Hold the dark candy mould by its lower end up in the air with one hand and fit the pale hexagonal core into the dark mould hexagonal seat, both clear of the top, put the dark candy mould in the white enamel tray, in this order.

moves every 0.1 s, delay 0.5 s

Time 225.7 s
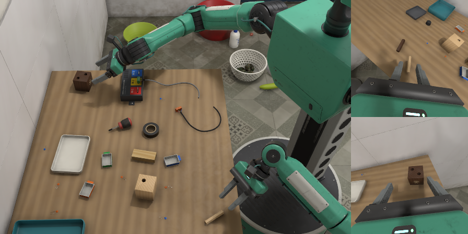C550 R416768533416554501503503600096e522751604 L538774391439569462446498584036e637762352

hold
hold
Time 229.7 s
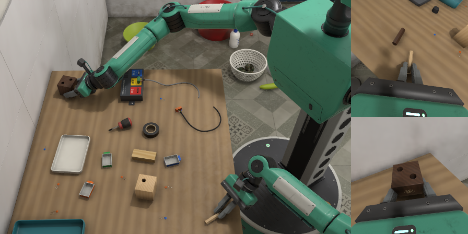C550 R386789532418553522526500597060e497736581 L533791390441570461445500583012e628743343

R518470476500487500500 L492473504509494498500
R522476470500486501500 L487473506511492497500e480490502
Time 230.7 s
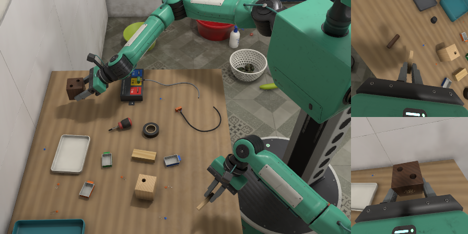C550 R403771508416553489487500599060e501728591 L524769394454585474428482567012e617735344

R535495457499482500500e495502491 L480476510514490497500
R535495457500482500500e494501490 L480477510514490496500
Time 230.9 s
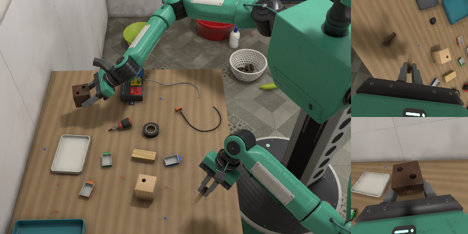C550 R410770498418553477473500596060e501728591 L519764396458589480423477559012e611734346

R536495457500481500500e492499486 L479479511515490496500
R536495457500481500500e492500486 L478484513515490497500
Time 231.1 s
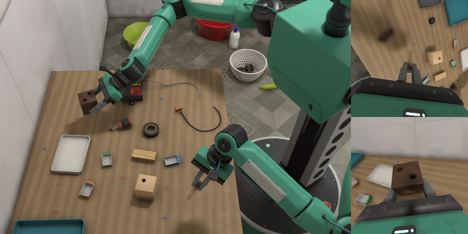C550 R418770489423553466460500591060e500727591 L514759399462592487418473550012e606733348

R536495458499482500500e491500483 L477487514514490497500
R537495458499482500500e490499481 L477489515514490497500
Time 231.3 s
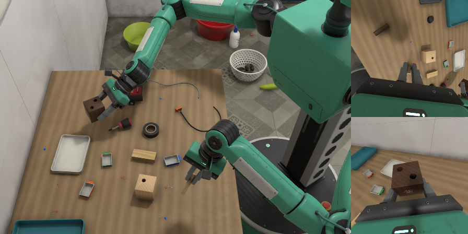C550 R425769479428553455447500585060e500727590 L509754401465594495414471541012e601731350

R535495460500482500500e490498480 L477491516514490497500
R532495464500484500500e490496479 L476492516514490497500
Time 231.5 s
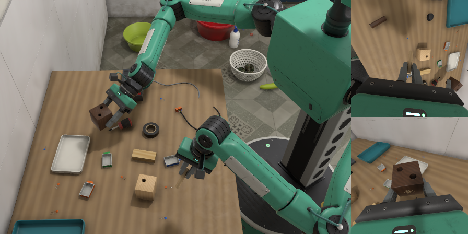C550 R433768470435553446436500577060e499727588 L504749403469595503410470531012e596730353

R527496470500487500500e491496481 L476493516515490497500
R519497479499491500500e494498487 L476492517515491497500
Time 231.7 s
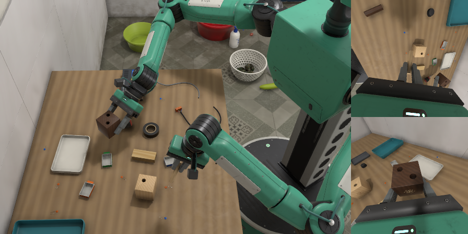C550 R441768460444553437425500567060e497727585 L499746406471595511407469520012e591730357

R513498487499494500500e496498490 L476492516514491496500
R507497494 L476491517514490496500
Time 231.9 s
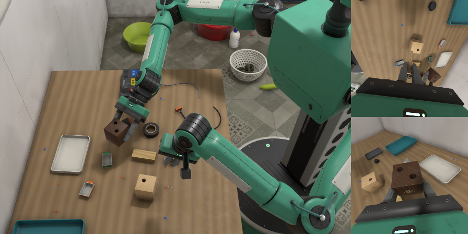C550 R449767451453553429417500556060e495727581 L493744410472594519405470509012e586730361

L476491517514490497500
L476492516514490497500
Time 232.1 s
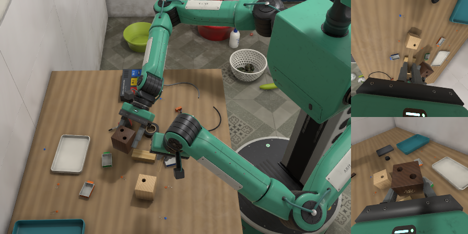C550 R455766443461553425411500546060e493726577 L488742414473592528404472498012e582730365

L477493516514490497500
R502499500 L480497517513491497500
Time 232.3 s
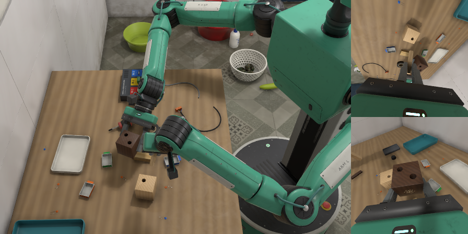C550 R458766440465553423409500541060e491726574 L483741416473590534404475491012e578730369

L483501517512491497500
L487505516510492498500
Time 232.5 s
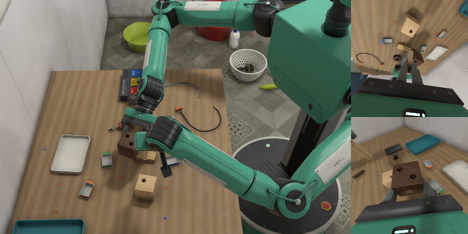C550 R459766438467553422408500539060e491725573 L476739421473586544404481479012e574730373

L492507514508495499500
L496505510506497499500
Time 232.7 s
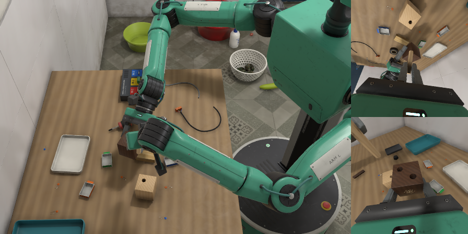C550 R459766438467553422408500539060e491725573 L470738425472581551406487470012e571729378

L498503506503498499500
L500501503501498500500
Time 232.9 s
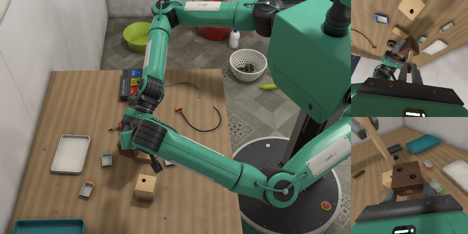C550 R460766438467553422408501539060e491725573 L466738429470577557408492462012e568729382

hold
hold
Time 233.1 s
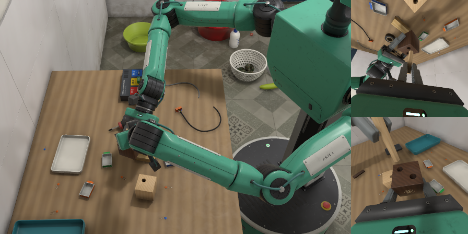C550 R460766438467553422408501539060e491725573 L463739432469573560410497457012e567731385

hold
hold
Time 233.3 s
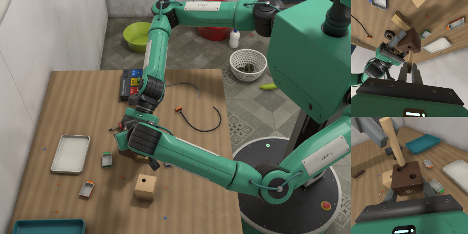C550 R460766438467553422408501539060e491725573 L462740434468571563411499455012e566733386

hold
hold
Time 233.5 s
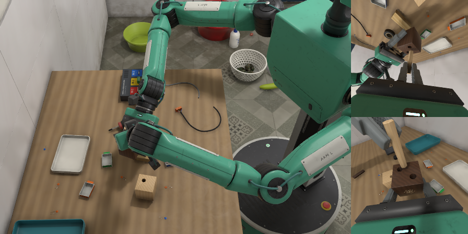C550 R460766438467553422408501539060e491725573 L461741435467571562411500454012e566733387

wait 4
L503499499
L504500499500500499500
L505501498499500499500
L506501498499500499500
L506502499499500499500
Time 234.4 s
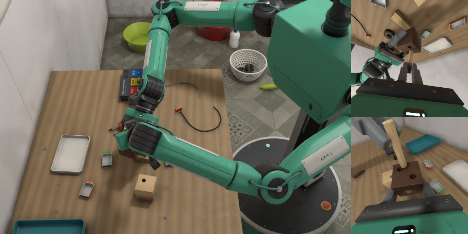C550 R460766438467553422408501539060e491725573 L461741435467571562411499454012e566733387

L504502499499500499500
L503502499
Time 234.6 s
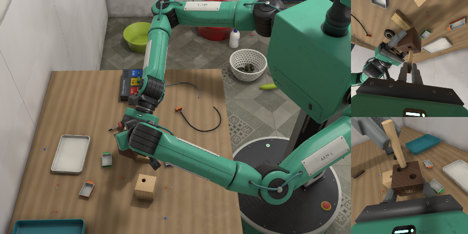C550 R460766438467553422408501539060e491725573 L462741435467571562411500454012e566734386

L502501500
L502502500
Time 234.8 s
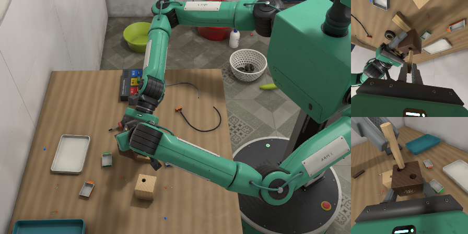C550 R460766438467553422408501539060e491725573 L462741434468572562411500454012e567734386

L502502500
hold
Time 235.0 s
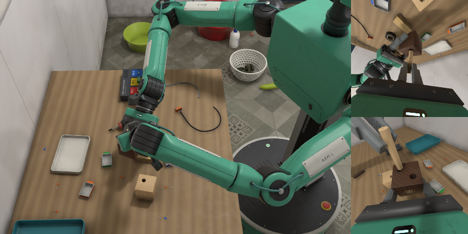C550 R460766438467553422408500539060e491725573 L463742434468573561411500454012e567734385

L502500500
hold
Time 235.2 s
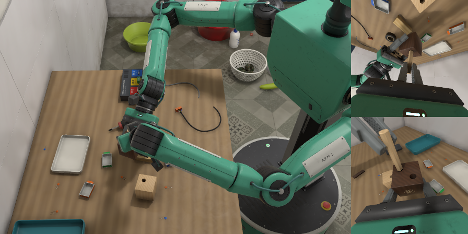C550 R460766438467553422408501539060e491725573 L464743434469573561411501454012e567734385

hold
hold
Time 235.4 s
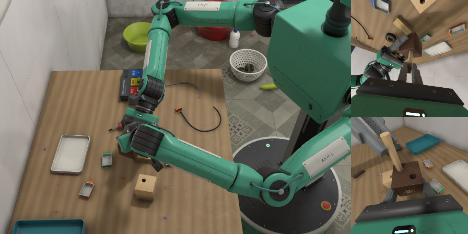C550 R460766438467553422408500539060e491725573 L464744434469573561411501454012e567735385

hold
hold
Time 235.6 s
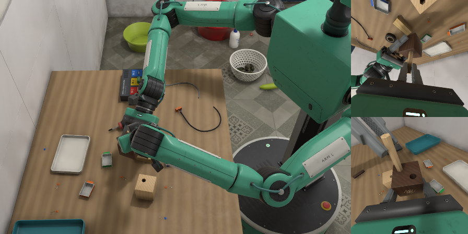C550 R460766438467553422408500539060e491725573 L464744434469573561411501454012e568735385

L502498500
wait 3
L502500500
L502503500
L502506499
L502507499
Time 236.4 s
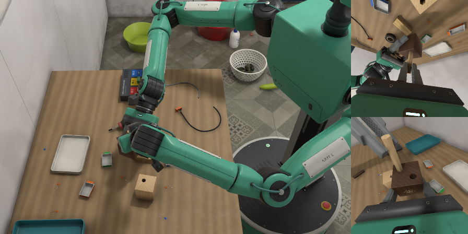C550 R460766438467553422408500539060e491725573 L464744434469573561411501454012e568735385

L502507499
L502506500
L502505500
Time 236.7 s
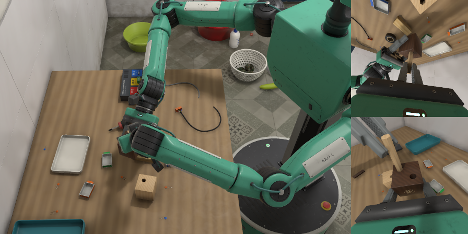C550 R460766438467553422408500539060e491725573 L464744434469573561411501454012e568735385

L502504500
L501502499
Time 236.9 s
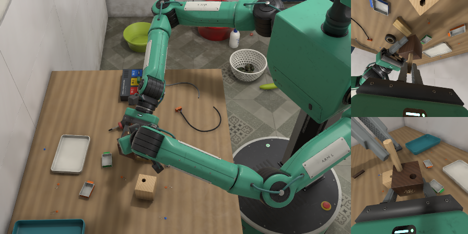C550 R460766438467553422408500539060e491725573 L464746434469573561411501454012e568736385

L501501499
hold
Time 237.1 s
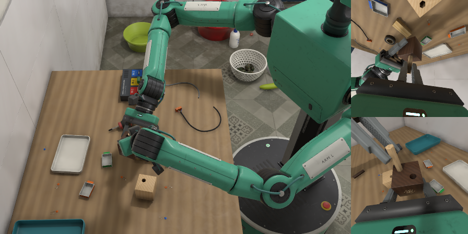C550 R460766438467553422408500539060e491725573 L464748434469573561411501454012e568737385

hold
L502500500499499500523
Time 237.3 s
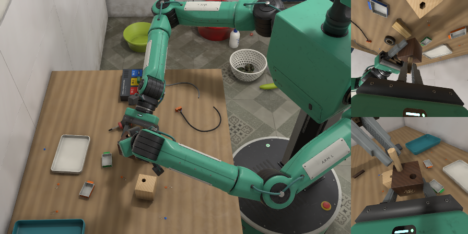C550 R460766438467553422408500539060e491725573 L464749434469573561411501454012e569738385

hold
L502500500500500500500
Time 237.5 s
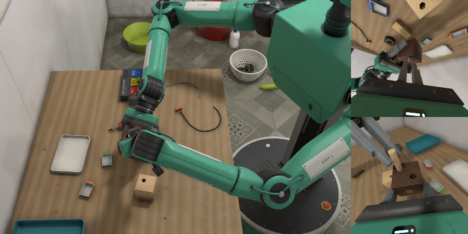C550 R460766438467553422408500539060e491725573 L464749434469573561411501454012e569738385

hold
L502498499
L503496497
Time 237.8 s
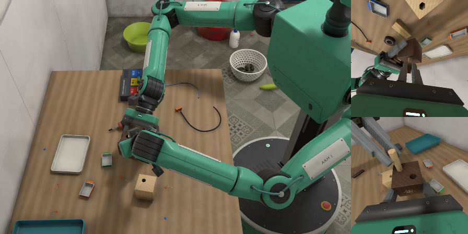C550 R460766438467553422408500539060e491725573 L464750434469573561411501454012e569738385

L504493494
L507490489
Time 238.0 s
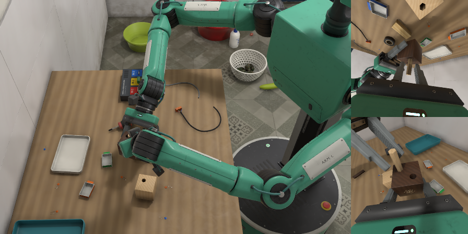C550 R460766438467553422408500539060e491725573 L464750434468573560412501453036e569738385

R501499500 L511487483
R497499500500502500500 L515487475e508500487
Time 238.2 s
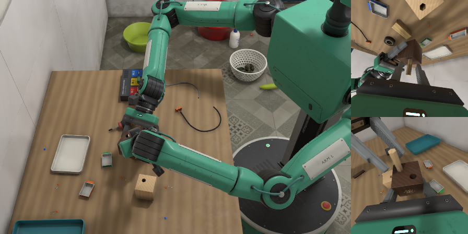C550 R460766438467553422408501539060e491725573 L464750434469573561412501453035e569738385

R492499501500504500500 L517488468e511501484
R485499503500507501500 L517491468
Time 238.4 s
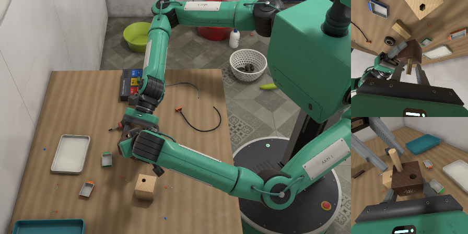C550 R460766438467553422408501539060e491725573 L464750433469573561412501453035e569738385

R478500504500511501500 L516493471
R471501505501514500500 L512496479
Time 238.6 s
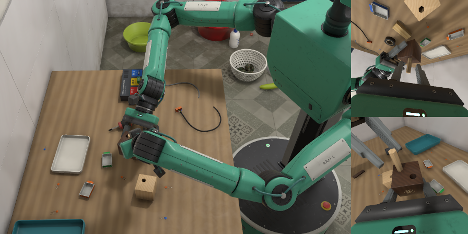C550 R460766438467553422408501539060e491725573 L465748431469573561412501453035e570738383

R467501507501516500500e498507488 L508498487
R465501507500517500500e497506485 L504498495
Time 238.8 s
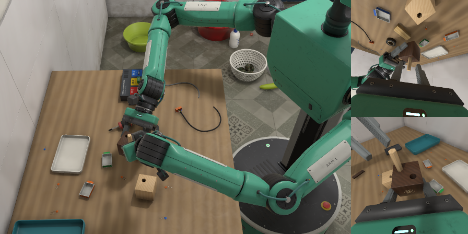C550 R459766438466553422408501540060e491726573 L468745426468573561412501453035e572738380

R465501508500518500500
R465501508501518500500 L502499500
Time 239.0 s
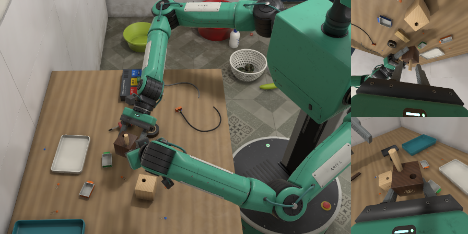C550 R455766439462553424410500545060e491727572 L472743418468573561412501453035e575738375

R465501507501518501500
R466503507500518501500
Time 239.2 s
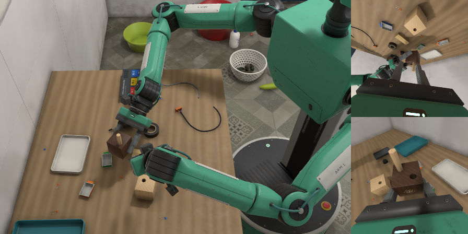C550 R451767440457553427414500551060e491729571 L474742414468573561412501453035e578738373

R466505508500518500500
R466508508501517500500
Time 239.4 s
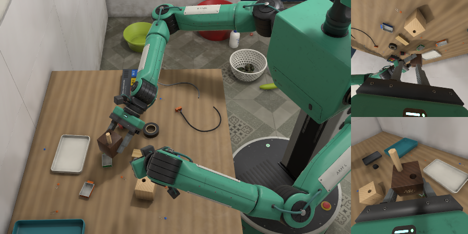C550 R440767442446553435423500564060e491730568 L475742412469573561412501453035e578738372

R467509508501517501500e497505473
R472509507500515501500
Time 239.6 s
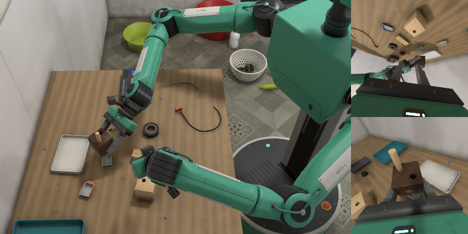C550 R432768444438554443433500574060e490732565 L475742412469573561412501453035e578738372

R477507505500512500500
R484506504501509500500
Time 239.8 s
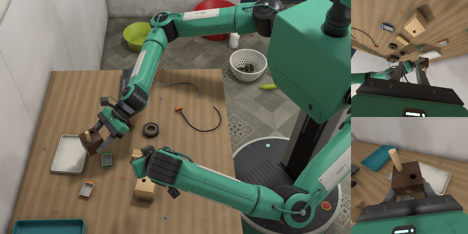C550 R424769445430554452444500583060e490734561 L475742412469573561412501453035e578738372

R491503503501506501500
R497500501
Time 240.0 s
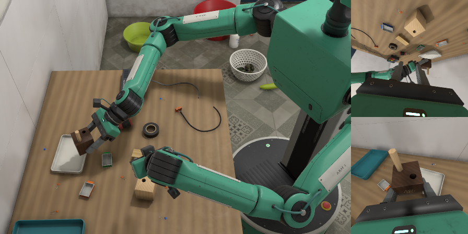C550 R416771447425554462455500589060e489736555 L475742412469573561412501453035e578738372

hold
hold
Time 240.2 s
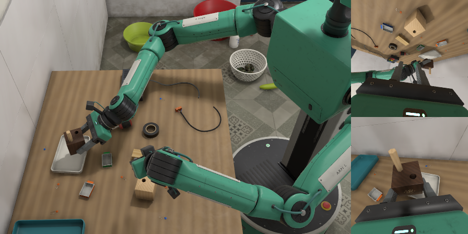C550 R409773449421554472466500594060e489737551 L475742412469573561412501453035e578738372

hold
R501502501
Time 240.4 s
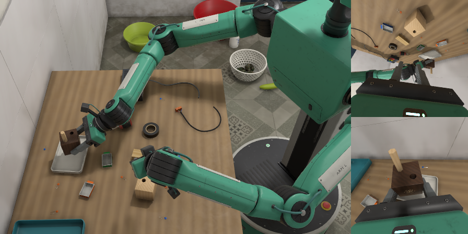C550 R405775449419554478473500596060e489737547 L475742412469573561412501453035e578738372

R500507501
R498512501
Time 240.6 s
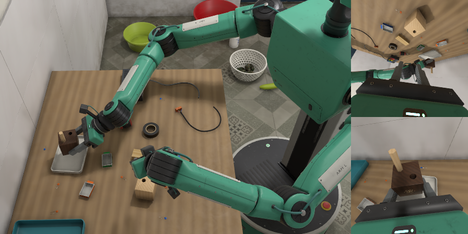C550 R404775450418554480475499597060e489738545 L475742412469573561412501453035e578738372

R498516501
R499517502
R499516502e502505495
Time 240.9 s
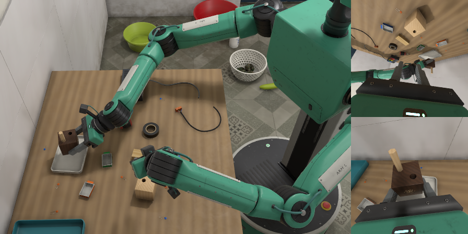C550 R404775450418554480475499597060e489738545 L475742412469573561412501453035e578738372

R500512501e500501494
R501507500e499499494
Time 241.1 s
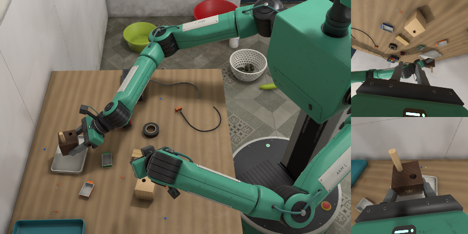C550 R404777450418554480475499597060e489739545 L475742412469573561412501453035e578738372

R502503500e499499495
R502501500
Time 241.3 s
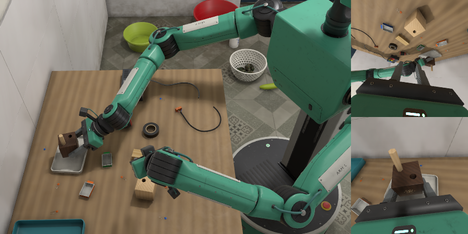C550 R403781450418554480475499597060e489740545 L475742412469573561412501453035e578738372

hold
hold
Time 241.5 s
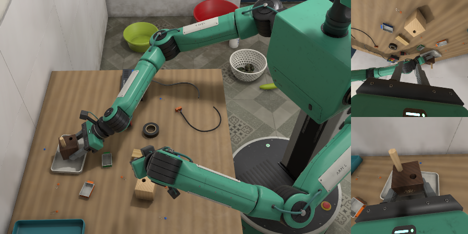C550 R402785451418554480475499597060e490741544 L475742412469573561412501453035e578738372

R501499500500500500514
hold
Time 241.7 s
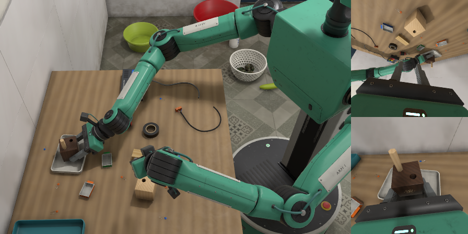C550 R402787451418554480475499597060e490741544 L475742412469573561412501453035e578738372

hold
hold
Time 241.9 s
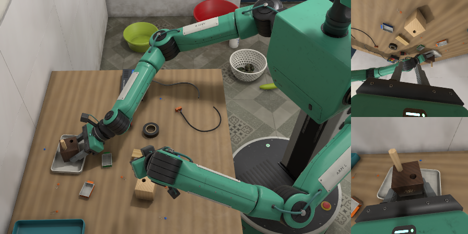C550 R402788451418554480475499597060e490741544 L475742412469573561412501453035e578738372

R502498500
R504494501
